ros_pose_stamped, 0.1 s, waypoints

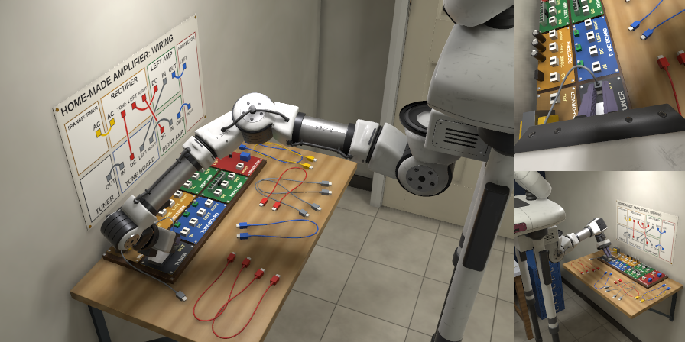R 772 166 51, 0 -70 -72, -100 1 -1, 13. Base. Camera 150 935 959, 36 -72 -59, -90 -43 -3
pose: {position: {x: 0.7717, y: 0.1660, z: 0.0506}, orientation: {x: 0.653, y: -0.658, z: 0.266, w: 0.265}}
gripper: {position: 0.0127}
base: {forward: 0.0000, left: 0.0000, turn_left: 0.000}

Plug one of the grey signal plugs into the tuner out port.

pose: {position: {x: 0.7718, y: 0.1660, z: 0.0369}, orientation: {x: 0.656, y: -0.658, z: 0.262, w: 0.261}}
gripper: {position: 0.0000}
base: {forward: 0.0003, left: 0.0002, turn_left: 0.000}
